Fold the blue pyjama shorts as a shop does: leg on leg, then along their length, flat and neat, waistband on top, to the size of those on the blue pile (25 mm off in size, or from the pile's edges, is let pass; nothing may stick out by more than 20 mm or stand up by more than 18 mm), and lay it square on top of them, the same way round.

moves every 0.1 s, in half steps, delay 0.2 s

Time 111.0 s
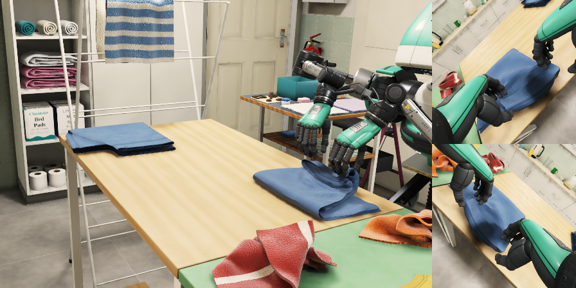C517 R577602581516599499430510429045t515517624i521577626m504577625r487578622l472580610e585553684 L588603546508599511597490524046t515483625i521422626m504422625r487422621l473421609e666601511

R474502483506500495500 L478502493502500490500r500493500
R484502490 L488502495l500497499
R495502497502500499500l500501500
hold
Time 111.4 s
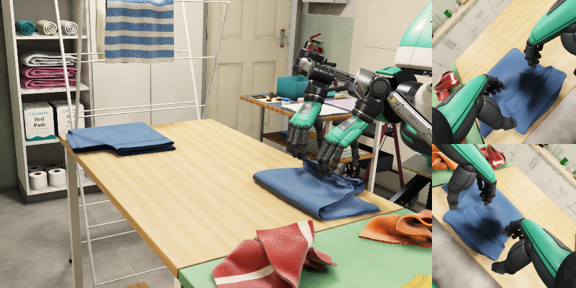C517 R572602577522597504431519430075t514502624i521592626m504592625r487593622l472594608e583552678 L583603544516598513595481524075t515499625i521408626m504408625r487407622l473409608e662596512

hold
R500504500505502496500t501497500i500503500m500503500r500503500l500503499 L506506500503500492500t500503500i500496500m500496500r500496500l499496498e502488496
R500512497512504489500 L510514502505500485500e501478492
R503520497517504486500t500492500i500508500m500508500r500508500l500507497 L510518502506500479500t500508500i500491500m500491500r500491500l499493497e499474493
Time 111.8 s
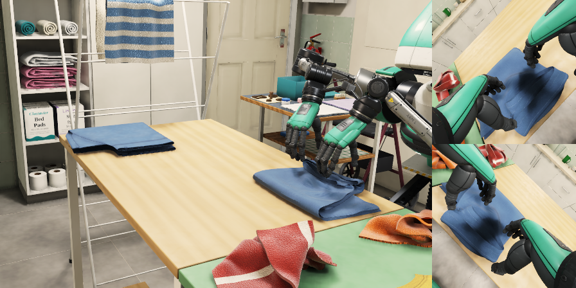C517 R571602577522597505431519430076t514502624i521592626m504592625r487593622l472594608e583552677 L583603544517598513595481524076t515499625i521408626m504408625r487407622l473406607e662595512

R506524500514502485500t500488499i500508500m500512500r500509500l500509495 L508524503506500479500t500511499i500490499m500489500r500492500l500493497e496478495
R505522503508500491500i500507499r500508500l500507496 L507520505i500492498r500493500l500493497e500490497
R505520506i500505499r500506499 L508518506502500496500r500494500l500495497e506504495
R511510506 L514510507e510502494
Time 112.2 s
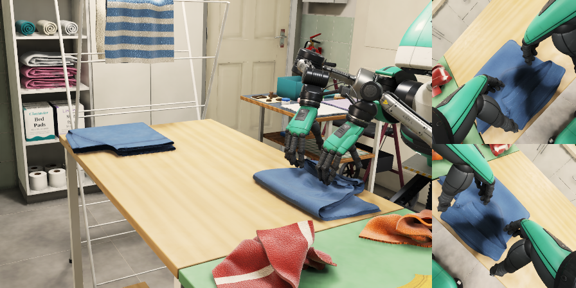C517 R572606577532594514432533434096t515490624i521602625m504603626r487602622l472601604e582553672 L585607545530594517591466523096t515510624i521396625m504397626r487398622l472400605e662591511

R516506510 L519506510e512498489
R520500511 L523500512t500501500l499497498e515494487
R523500512 L525502513m501500500e515494487
R523498512 L525498513
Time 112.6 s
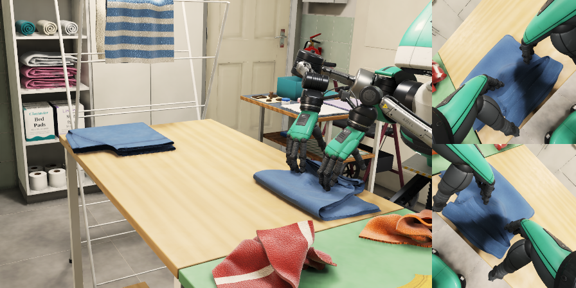C517 R575608579532594515433533434096t515488623i521606624m504607625r487607621l473602604e582553674 L588609546531594517591466523096t515512623i521398626m504394625r487393622l473399604e665591508

R525500513 L526500515
R525500513 L526500515
R523500512 L526500515e512492489
R522500513 L526500515e515486487
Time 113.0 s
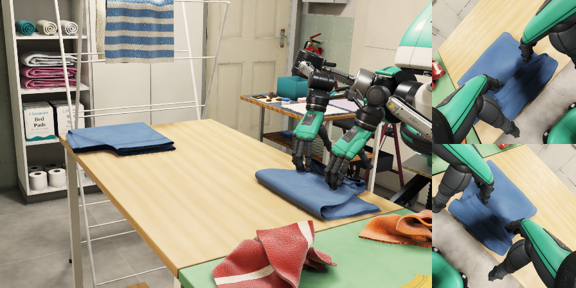C517 R580608581532594514433533434096t515488623i521606624m504607625r487607621l473602604e582553677 L593609549530594517591466523096t515513623i521398626m504393625r487393622l472399604e668591507

R523500514m501499500 L525502513e515488490
R525500513 L526502515e512496492
R525502513 L526502515
R523502512502500499500m500499500 L526504515m499502500
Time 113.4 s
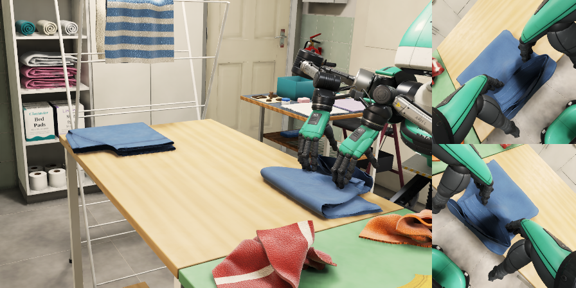C517 R585608584532594514433533434096t515488623i521606624m504607625r487607621l473602604e583553679 L598609552530594517591466523096t515512623i521398626m504393625r487393622l472399604e671589504

R522500513 L526502515
R523502512r500500501 L526502515e512496495
R523502512 L526502515e512490492
R523502512 L526502515r501501500e513488491
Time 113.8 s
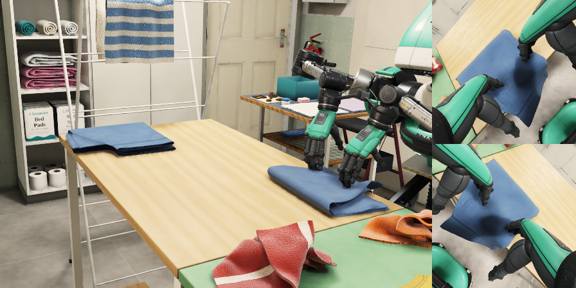C517 R589609587532593515432534434096t515488623i521606624m504606625r487607621l472602603e584553682 L604610555530594517591467523096t515512623i521398626m504393625r487393622l472399604e673590503

R525502513 L526504512m500503501e512490492
R525500513 L525502513e510494494
R525500513 L526502515m501503501
R523500512r501499500e505492509 L526502515
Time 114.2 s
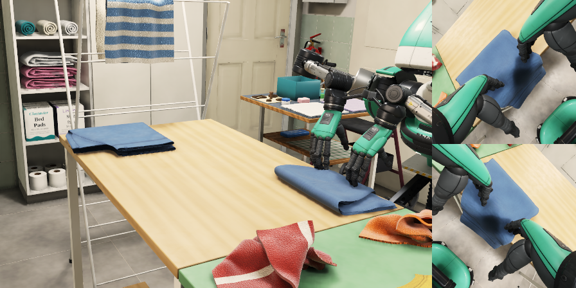C517 R594609589532594515432534434096t515488623i521606624m504607625r487607622l472602603e584553684 L609610558530594517591467523096t515512623i521398626m503393625r488393622l472399604e676587501

R522500513m499499500 L526502515500500497500
R523500512 L526502515m500504501
R523500512r500500499 L526502515r499500500
R522498513 L526502515
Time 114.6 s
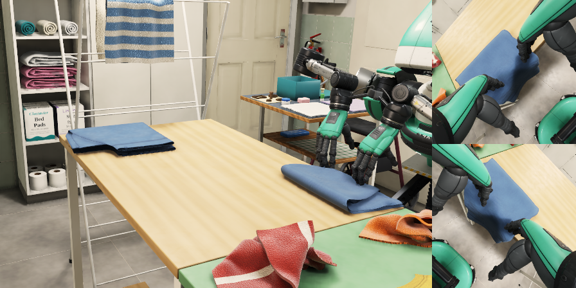C517 R599609592532594515432534434096t515488623i521606624m504606625r488606622l472603603e585552686 L614610561530594517591467523096t515512623i521398626m504393625r488394622l472399604e678587501

R522498513m501501500r500501500 L525500513m500499500e510488494
R519496510 L520496511m500498500e509480492
R514492507 L516492510m500497500e506480495
R505484503 L511484506e500486497
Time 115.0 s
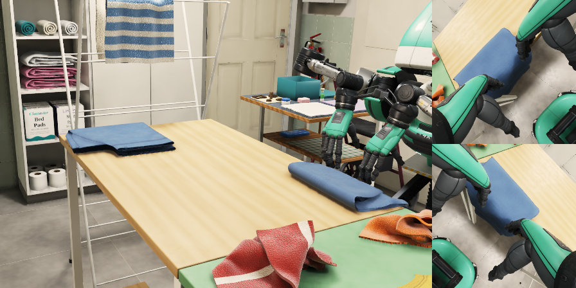C517 R604609594532593515433534434096t515488623i521606624m504606625r488607621l472603603e586552687 L620610563531594517591466523096t515512623i521398626m504396626r487394622l472399604e679586499

R500474500 L504474502e494484500
R496466498 L496466498e490482501
R493462495 L492462497e490472501
R495474497 L495472497e496478501
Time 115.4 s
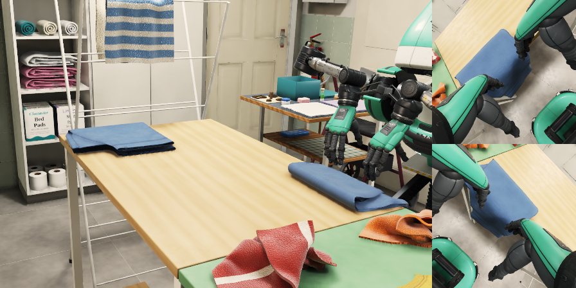C517 R605605595532593515433534434096t515488623i521606624m504607625r488607622l472603603e587550688 L621606564531594517591466523096t515512623i521398626m504394626r487394622l472399604e678582499

Le500492500
R500498500
hold
hold
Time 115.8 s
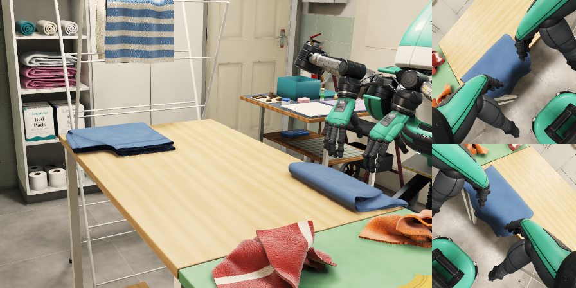C517 R604601594532593515433534434096t515488623i521606624m504607625r488607622l472603603e587549688 L620602564531594517591466523096t515512623i521398626m504394626r487394622l472399604e678579499

hold
hold
hold
hold
